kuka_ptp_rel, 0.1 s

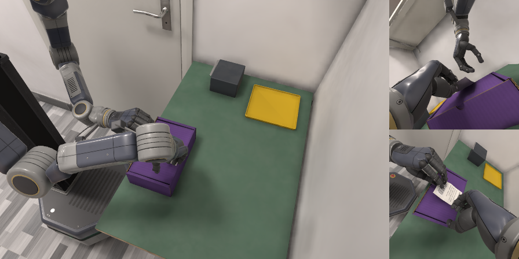R joints 4 55 -25 60 47 -104 -56, 540 -72 948, -14 -21 -97, 8 97 -22, 31, tips 15 24 124, 21 70 125, 4 70 125, -13 71 121, -27 73 109. L joints -1 -11 -42 91 65 45 -72, 470 4 931, 87 -1 -49, -49 0 -87, 0, tips 15 -41 124, 21 -52 125, 4 -53 125, -12 -48 121, -27 -50 109. Torso joints 621. Base. Camera 732 -381 1605, -18 56 -81, 94 33 2

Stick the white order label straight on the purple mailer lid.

R: PTP_REL {A1 -1.57, A2 -0.33, A3 -0.23, A4 -0.44, A5 -0.30, A6 1.33, A7 1.03}
R: GRIP(30.6)
L: PTP_REL {A1 -0.02, A2 -0.01, A3 0.02, A4 -0.07, A5 -0.09, A6 0.04, A7 0.10}
